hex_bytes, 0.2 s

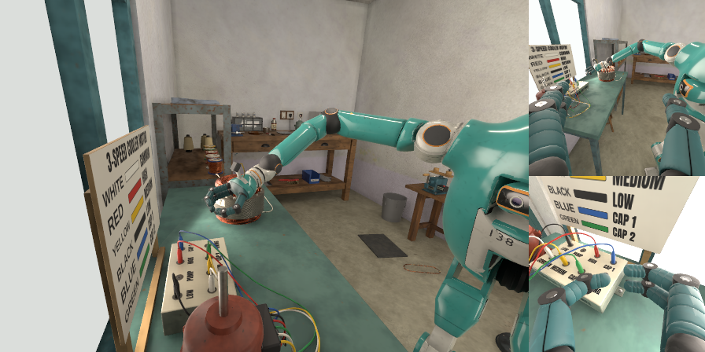R -133 277 580, -68 40 -62, -70 -8 71, 16, tips 0 -17 130, 12 16 130, -12 16 130. L 421 100 156, -50 7 86, 87 3 50, 126, tips 0 75 145, 12 -74 147, -12 -74 147. Camera 405, 1 29 96, 100 -3 0

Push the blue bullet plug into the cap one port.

85980A6C680D70784CDF88008008008008008008008008008008008027FF800800000800800800800800800800800800
